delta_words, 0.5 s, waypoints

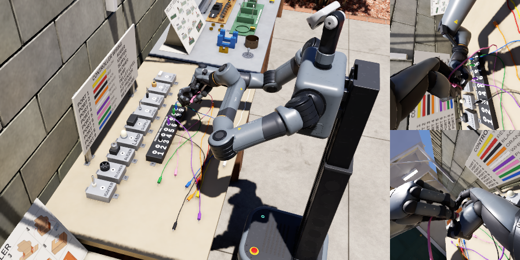R 19 1138 1460, 32 -4 -95, -93 -23 -30, 14, tips 18 24 107, 26 65 109, 6 44 71, -13 41 63. L 31 1120 1474, -55 80 -22, 33 -3 -94, 4, tips 17 -36 123, 24 -57 124, 6 -55 124, -14 -43 56. Base. Camera 1361, 2 66 75, 100 -3 0

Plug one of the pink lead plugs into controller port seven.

R left 8 down 8 away 7 tipaway 0 close 3t500502500i501500500m500499503r500499504 L right 3 up 6 away 1 close 4t501491497i500505498m500506497r500500500
